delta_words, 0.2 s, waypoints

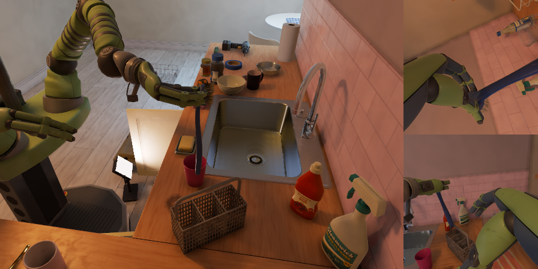R -325 370 496, 62 67 41, 77 -41 -49, 118, tips 15 -28 141, 23 110 144, 6 110 144. L 1 307 579, 99 13 2, -4 15 99, 38, tips 15 -17 147, 23 -69 144, 6 -71 144. Camera 903, 0 60 80, 100 0 0

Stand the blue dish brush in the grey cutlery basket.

L right 2 down 19 near 3 tipaway 1 close 15t502475500i498516495m500510497
